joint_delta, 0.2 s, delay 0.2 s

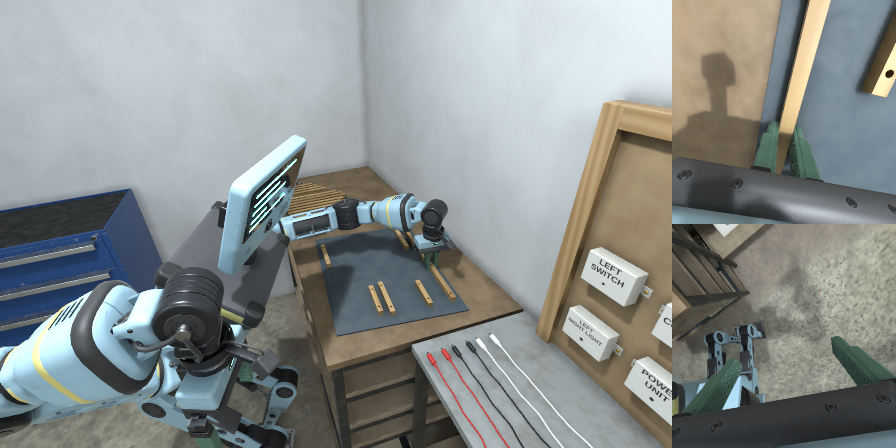R joints 66 138 1 111 144 -105 15, 272 -418 284, 0 0 -100, 0 -100 0, 110. L joints 127 26 -79 53 84 -100 -50, 681 265 19, 0 0 -100, -97 -24 0, 14. Torso joints 276. Base. Camera 486 -699 759, -11 86 -50, 99 8 -8

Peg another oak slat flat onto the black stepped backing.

R501500500500500499500500 L517497496494509489498486 B500500500
